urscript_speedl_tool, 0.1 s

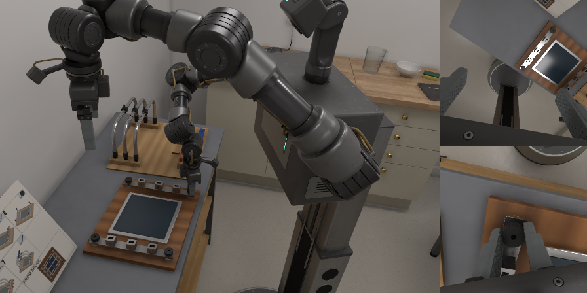R -41 1004 1112, 0 100 1, 27 1 -96, 26. L -239 460 688, 0 100 0, -21 0 98, 110. Base. Camera 1054, 4 58 81, 100 -7 0

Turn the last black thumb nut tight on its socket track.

speedl(in_tool([0.000, 0.000, 0.000, 0.00, 0.00, 0.00]), a=5) # right
rq_move(168) # right
speedl(in_tool([0.000, 0.000, 0.000, 0.00, 0.00, 0.00]), a=5) # left
rq_move(0) # left
set_base([0.000, 0.000, 0.00])
